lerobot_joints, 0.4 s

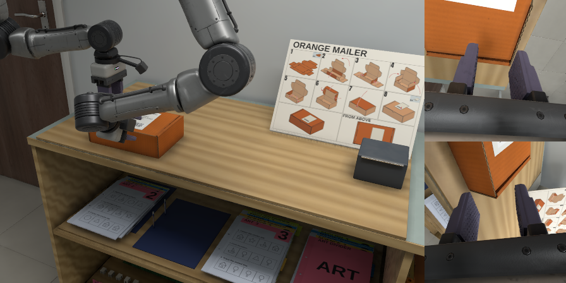R joints -5 36 -103 107 -67 -91 22, 73 -137 926, 83 2 -55, 55 0 83, 45. L joints 7 16 -76 114 11 -100 -11, 167 -9 955, 0 0 -100, -100 -1 0, 39. Torso joints 607. Base. Camera -732 -729 1404, 81 36 -47, 42 -91 2
{"right_j1.pos": -4.5, "right_j2.pos": 36.3, "right_j3.pos": -102.5, "right_j4.pos": 107.4, "right_j5.pos": -66.6, "right_j6.pos": -90.9, "right_j7.pos": 21.6, "right_grip.pos": 48, "left_j1.pos": 7.1, "left_j2.pos": 16.0, "left_j3.pos": -75.7, "left_j4.pos": 114.2, "left_j5.pos": 11.0, "left_j6.pos": -100.2, "left_j7.pos": -11.4, "left_grip.pos": 42, "t1.pos": 606.8, "forward.pos": 0.0, "left.pos": 0.0, "turn_left.pos": 0.0}

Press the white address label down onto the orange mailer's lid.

{"right_j1.pos": -4.8, "right_j2.pos": 51.1, "right_j3.pos": -104.1, "right_j4.pos": 124.1, "right_j5.pos": -64.7, "right_j6.pos": -89.6, "right_j7.pos": 19.5, "right_grip.pos": 64, "left_j1.pos": 6.5, "left_j2.pos": 29.2, "left_j3.pos": -71.7, "left_j4.pos": 129.4, "left_j5.pos": 15.5, "left_j6.pos": -103.1, "left_j7.pos": -12.4, "left_grip.pos": 64, "t1.pos": 606.8, "forward.pos": 0.0, "left.pos": 0.1, "turn_left.pos": 0.0}
